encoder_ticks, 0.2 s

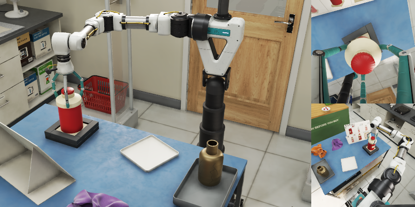R joints 87 82 -83 94 89 -94 164, 478 -610 199, 0 0 -100, -88 -47 0, 112, tips 0 -62 199, 54 31 199, -54 31 199. Torso joints 463. Base. Camera 1888 361 1140, -81 -30 -50, -35 94 0
3040,2978,1099,3113,3065,984,3911,112,0,-62,199,54,31,199,-54,31,199,463,0,0,2048

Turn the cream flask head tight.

3040,2978,1099,3111,3066,984,3912,99,0,-63,199,54,31,200,-54,31,199,463,0,0,2048
